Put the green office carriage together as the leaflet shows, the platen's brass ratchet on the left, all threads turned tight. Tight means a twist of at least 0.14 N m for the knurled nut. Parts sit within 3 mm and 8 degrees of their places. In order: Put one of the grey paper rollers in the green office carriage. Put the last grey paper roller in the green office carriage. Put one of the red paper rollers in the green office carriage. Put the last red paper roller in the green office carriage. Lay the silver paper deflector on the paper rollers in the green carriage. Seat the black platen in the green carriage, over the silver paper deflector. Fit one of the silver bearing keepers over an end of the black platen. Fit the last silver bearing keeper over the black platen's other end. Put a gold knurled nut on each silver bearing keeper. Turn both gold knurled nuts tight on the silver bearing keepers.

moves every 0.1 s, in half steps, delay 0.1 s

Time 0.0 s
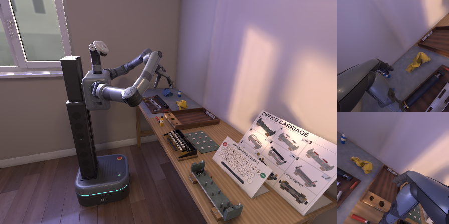C524 R493587558499600501597500526096t517487622i529606624m506607625r482607621e453580473 L480588654500600500403500475096t517513622i529394623m506393625r482393621e389586691

hold
R500496500 L500496500
R500484500e500484500 L500484500e500484500
R500468500e500468500 L500468500e500468500
R498456499e500458500 L498456499e500458500
R498448499e501454503 L498448499e503454499
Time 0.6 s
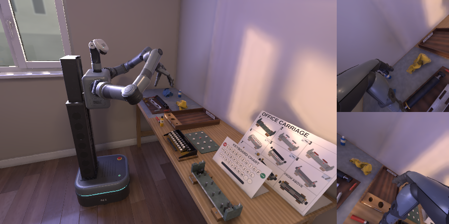C524 R493580558499600501597500526096t517487622i529606624m506607625r482607621e453574474 L480582654500600500403500475096t517513622i529394623m506393625r482393621e390580691

R500456500e501460503 L500456500e503460499
R500468500e502468501 L500468500e500468500
R500464500e500464500 L500464500e500464500
R500464500e500462500 L500464500e500464500
R498460499e500460500 L498460499e500462500
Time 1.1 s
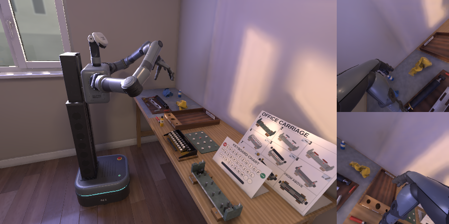C524 R493569558499600501597500526096t517487622i529606623m506607625r482607621e453563474 L480571654500600500403500475096t517513622i529394623m506393625r482393621e390569691

R500458500e500458500 L500458500e500458500
R500460500e500458500 L500458500e500458500
R500466500e499462497 L500466500e497460501
R500478500e497470496 L500478500e495470502
hold
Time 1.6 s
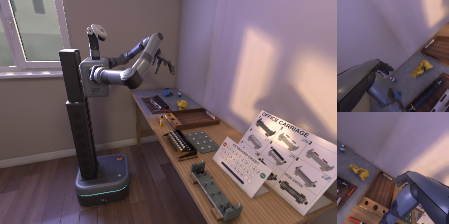C524 R493560558500600501597500526096t517487622i529606623m506607625r482607621e453554474 L480561654500600500403500475096t517513622i529394623m506393625r482393621e390560691

hold
hold
hold
hold
hold
R496498503502500501500
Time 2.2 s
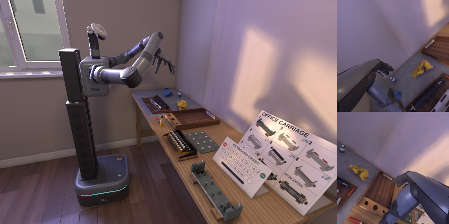C524 R493559558499600501597500526096t517487622i529606623m506607625r482607621e453552473 L480561654500600500403500475096t517513622i529394623m506393625r482393621e389558691

R493502510507500504500
R487506518513502509500e497498496
R480506526520502514500e495494493
R473504531527504518500e494502490
R465506538534506526500e492504489
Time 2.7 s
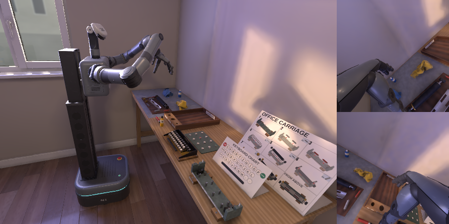C524 R489560563491599513597505525096t517487622i529606623m506607625r482607621e452553472 L480561654500600500403500475096t517513622i529394623m506393625r482393621e389558691

R460502545539508533500e490500488
R455494549545512540500e489502486
R453484550549518549500e487502485
R450474551552522557500e487504485
R454460548556528568500e484500483
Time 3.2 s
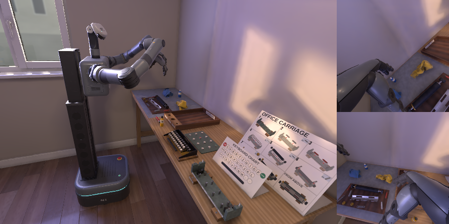C524 R476558577462576553592532521096t517487622i529606623m506607625r482607621e449553469 L480561654500600500403500475096t517513622i529394623m506393625r482393621e389558691

R464448545556534580500e481498479
R481436538556538588500e481500479
R502428528555542597500e481502479
R526424515554548607500e480502481
R553428502551550617500e479498480
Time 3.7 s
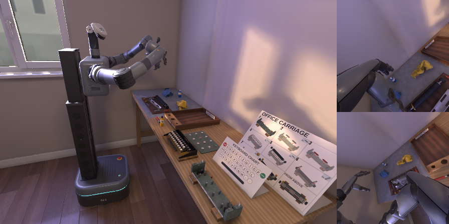C524 R471538589457499590550583524096t517487622i529606623m506607625r482607621e445553464 L480561654500600500403500475096t517513622i529394623m506393625r482393621e389558691

R582438487552552624500e479500480
R606458472551554626500e477500479
R623484454549556630500e476496481
R633512439548556633500e478498482
R633542426548558631500e476496481
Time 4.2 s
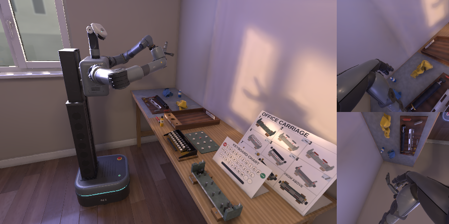C524 R500526582543453577466571562096t517487622i529606623m506607625r482607621e439552459 L480561654500600500403500475096t517513622i529394623m506393625r482393621e389558691

R628570414549558630500e479498485
R612596406549560625500e479500485
R595616400548562618500
R571626399546562610500
R545632402544560605500e478494487
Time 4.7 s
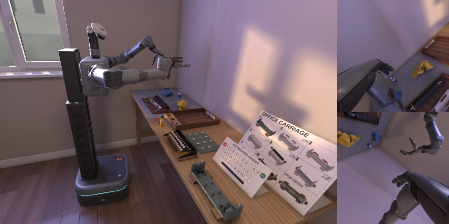C524 R533552555594521526477486596096t517487622i529606623m506607625r482607621e433550455 L480561654500600500403500475096t517513622i529394623m506393625r482393621e389558691

R523632404541560597500e479500488
R505628413535560587500e486494493
R491616420530558578500
R478604431527552567500
R472590439521548557500
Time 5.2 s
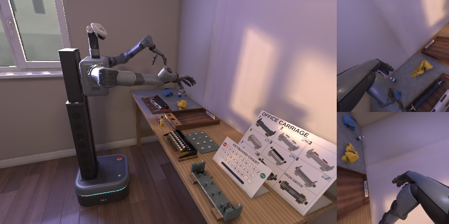C524 R535589531554584502552464577096t517487622i529606623m506607625r482607621e428549452 L480561654500600500403500475096t517513622i529394623m506393625r482393621e389558691

R470574452516542548500
R473558464513532538500
R478542473508524529500
R485526481505518521500
R491514491
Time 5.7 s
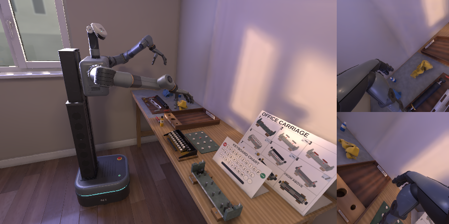C524 R527606520519598503584482551096t517487622i529606623m506607625r482607621e426548452 L480561654500600500403500475096t517513622i529394623m506393625r482393621e389558691

R496504496501502503500
R498500499
hold
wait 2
Lr500504501
Lr502523500
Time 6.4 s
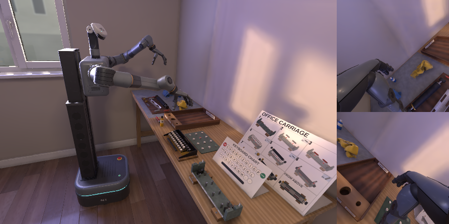C524 R526608519516599503586484549096t517487622i529606623m506607625r482607621e426548451 L480561654500600500403500475096t517513622i529394623m506393625r482393621e389558691

Lr505557482
Lr505561457
Lr503542450
hold
hold
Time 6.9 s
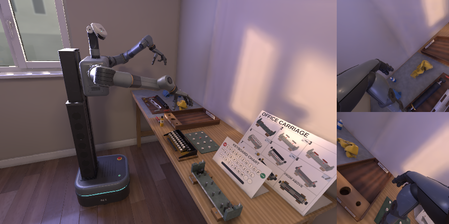C524 R526607519516599503586484549096t517487622i529606623m506607625r482607621e426548451 L480561654500600500403500475096t517513622i529394623m506393625r487460578e389558691

Lr500501494
Lr500499495
Rr500497501
Rr502477499
Rr505443481
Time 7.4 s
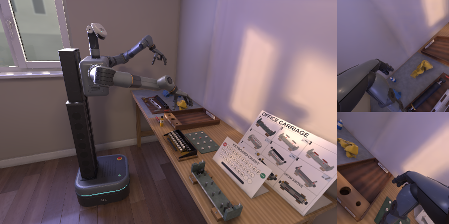C524 R526608519516599503586484549096t517487622i529606623m506607625r482605622e426548451 L480561654500600500403500475096t517513622i529394623m506393625r487460567e389558691

Rr505439456
Rr503458450
hold
hold
Rr500500494
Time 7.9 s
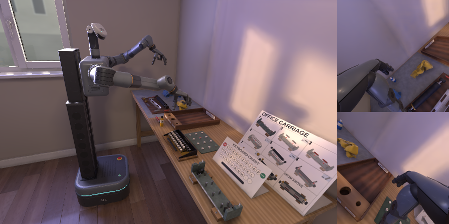C524 R526607519516599503586484549096t517487622i529606623m506607625r487540572e426548451 L480561654500600500403500475096t517513622i529394623m506393625r487459566e389558691

R498494504499500502500t500504501i500497501m500496500r500501496 L497504501500502500500t500496501i500503501m500504500
R487480512497498510500t500509502i499491501m500491500 L495520506500510500500t500491502i499509501m500509500
R479464521496496518500t500511501i499489501m500488500 L489540513500520500500t500489501i499511501m500512500
R476458526494494521500t500512501i499488500m500488500 L479568523500534500500t500488501i499512500m500512500
R478462522495494520500t500512500i499489500m500488500 L472592529500546500500t500488500i499511500m500512500
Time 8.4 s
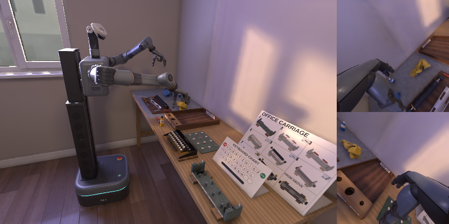C524 R522602522507600501586493551083t517497624i528596625m506597625r487540567e428547453 L478567656500600500401500486083t517503624i528404625m506403625r487459566e381561693

R487478513t500512500i499488500m500488500 L469604531498554499500t500488500i499512500m500512500
Rt500512500i499488500m500488500 L469610531498558499500t500488500i499512500m500512500e429538503
Rt500512500i499489500m500488500e501492503 L469614531500558500500t500488500i499511500m500512500
Rt500511500i499488500m500488500 L469616531502558501500t500489500i499512500m500512500
Rt500509500i499488500m500488500 L470616534500558500500t500491500i499512500m500512500
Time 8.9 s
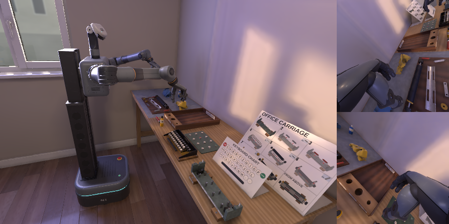C524 R520598524500600500585500553048t517514624i526578625m506579625r487540567e429545454 L469597664500600500407500538048t517486624i526422625m506421625r487459566e362571694

Rt500509500i499495500m500493500 L470614534500556500500t500491500i499505500m500507500
Rt500508500i499494500m500495500 L469616531502556501500t500492500i499506500m500505500
Rt500503500i500497500m500496500 L472614524502550501500t500497500i500503500m500503500
Ri500499500m500499500 L480610517500534500500i500501500m500501500
Rt500509498i500494499m500494499r500500499 L488596510500520500500t500491498i500506499m500506499r500500499
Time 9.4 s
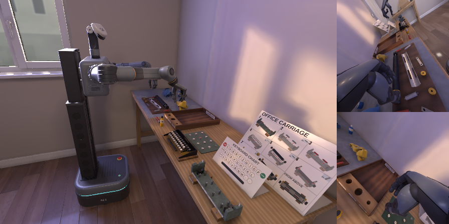C524 R520599524500600500585500553027t517525624i525568625m506568625r487540567e429545454 L462629672500600499437500577027t517475624i525432625m506432625r487459566e361585691

R498500499t500501500i500499500m500499500r500499500 L496570504t500499500i500501500m500501500r500500501
Rt500508498i500495499m500496499r500500499 L499542502t500491498i500505499m500504499r500500499
Rt500498500i500502500m500502500r500500501 L500520500t500502500i500498500m500498500r500500501
Rt500498500 Lt500502500
L500498500t500504501
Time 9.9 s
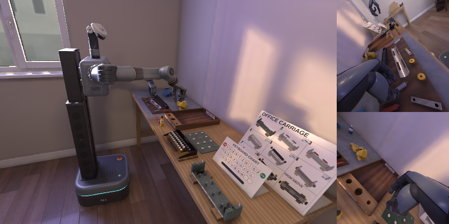C524 R520599524500600500585500553018t517530622i525564624m506565624r487540566e429545454 L461643673500600499441501581018t517469623i525436624m506435624r487459566e361590689

Rt500498501
hold
hold
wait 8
L501504498502502501500
L504510497
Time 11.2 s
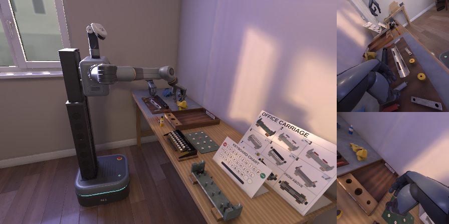C524 R520599524500600500585500553024t517527624i525567624m506567624r487540567e429545454 L461643673500600500442500581024t517473623i525433624m506433624r487459567e362590690

L504510496
L502510496501502498500
L502510496
L502512496
L502512496
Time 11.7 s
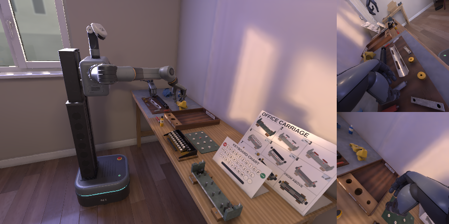C524 R520599524500600500585500553024t517527624i525567624m506567624r487540567e429545454 L462646672500600501443500582024t517473623i525433624m506433624r487459567e363591689

L501510498502500501500
L500510500
L500510500
L498512499
L500512500
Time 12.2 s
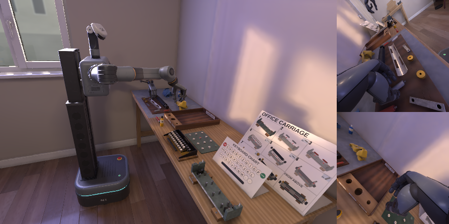C524 R520599524500600500585500553024t517527624i525567624m506567624r487540567e429545454 L462649672500600501443499582024t517473623i525433624m506433624r487459567e363592688

L500512500
L500510500
L500510500
L500510500
L500512500
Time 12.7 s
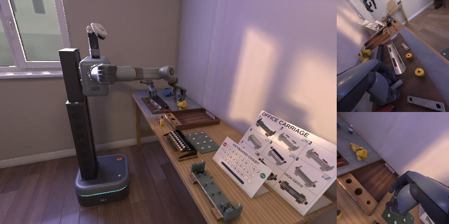C524 R520599524500600500585500553024t517527624i525567624m506567624r487540567e429545454 L462651672500600501443499582024t517474623i525434624m506433624r487459567e363593688

L499500502
hold
hold
hold
hold
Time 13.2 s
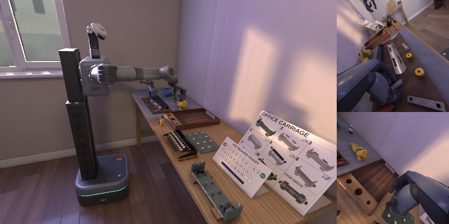C524 R520599524500600500585500553024t517527624i525567624m506567624r487540567e429545454 L462651672500600501443499582024t517474623i525433624m506433624r487459567e363593688

hold
L500502500
Lt500497500i500501500m500502500
Lt500495500i500504500m500504500
Lt500495500
L500504500t500495500i500504500m500504500
Lt500496500i500504500m500504500
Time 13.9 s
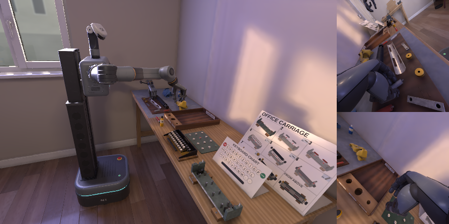C524 R520599524500600500585500553024t517527624i525567624m506567624r487540567e429545454 L462651672500600501443499582016t517470624i525437624m506437624r487459567e363593688

Lt500495500i500504500m500504500
Lt500495500i500504500m500504500
Lm500502500
Lt500495498i500501499r500500499
Lt500492497i500502499m500501499r500500497
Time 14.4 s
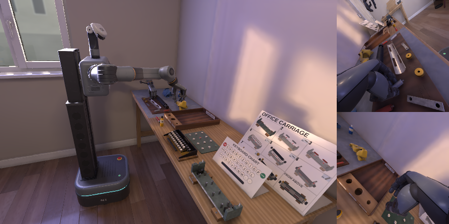C524 R520599524500600500585500553024t517527624i525567624m506567624r487540567e429545454 L462651672500600502443499582011t517468624i525440625m506440625r487459567e363593688

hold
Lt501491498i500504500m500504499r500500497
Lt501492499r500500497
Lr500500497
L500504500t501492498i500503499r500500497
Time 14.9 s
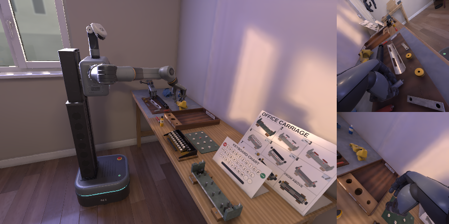C524 R520599524500600500585500553024t517527624i525567624m506567624r487540567e429545454 L462651672500600501443499582009t517467624i525441625m506441625r487459562e363593688

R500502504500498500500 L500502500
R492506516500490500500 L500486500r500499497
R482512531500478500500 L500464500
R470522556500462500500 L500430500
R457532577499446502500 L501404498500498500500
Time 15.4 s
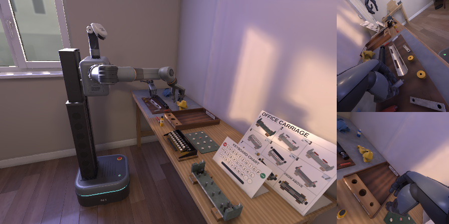C524 R516602531501600500575500567024t517527624i525567624m506567624r487540567e431547454 L462643672500600501443499582002t517462623i524443624m506443624r487458558e363590689

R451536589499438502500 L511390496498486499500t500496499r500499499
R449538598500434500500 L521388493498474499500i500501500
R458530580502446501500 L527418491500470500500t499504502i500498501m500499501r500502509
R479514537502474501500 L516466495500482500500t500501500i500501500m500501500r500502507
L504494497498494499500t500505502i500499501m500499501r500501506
